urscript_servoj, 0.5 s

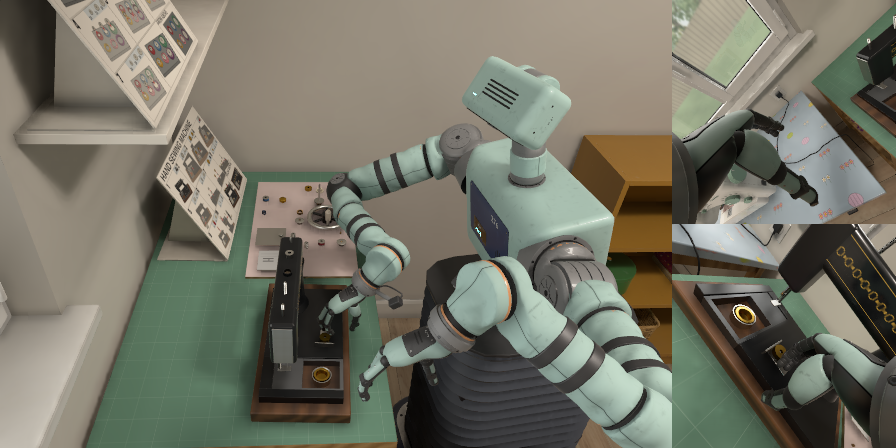R joints 71 30 -74 121 71 -125 140, 418 1 70, 0 0 -100, 100 3 0, 37, tips 13 13 105, 18 61 105, 6 66 105. L joints 15 93 31 125 122 -107 74, 413 362 343, 0 0 -100, -100 0 0, 81, tips 13 10 103, 18 -89 104, 3 -90 105. Torso joints 188. Base. Camera 604 810 966, -16 -79 -59, -98 18 3
servoj([1.2378, 0.5173, -1.2958, 2.1057, 1.2360, -2.1781, 2.4366]) # right
rq_move(136) # right
set_thumb([0.013, 0.013, 0.105]) # right
set_index([0.018, 0.061, 0.105]) # right
set_middle([0.006, 0.066, 0.105]) # right
servoj([0.2532, 1.6242, 0.5492, 2.1886, 2.1325, -1.8629, 1.2983]) # left
rq_move(0) # left
set_thumb([0.013, 0.010, 0.103]) # left
set_index([0.018, -0.089, 0.104]) # left
set_middle([0.003, -0.090, 0.105]) # left
set_torso([0.188])
set_base([0.000, 0.000, 0.0000])

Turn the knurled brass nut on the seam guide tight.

servoj([1.2570, 0.5044, -1.2824, 2.1056, 1.2749, -2.2025, 2.4492]) # right
rq_move(131) # right
set_index([0.020, 0.064, 0.106]) # right
set_middle([0.005, 0.065, 0.105]) # right
servoj([0.2557, 1.6275, 0.5451, 2.1882, 2.1316, -1.8595, 1.2983]) # left
set_base([0.000, 0.000, 0.0004])
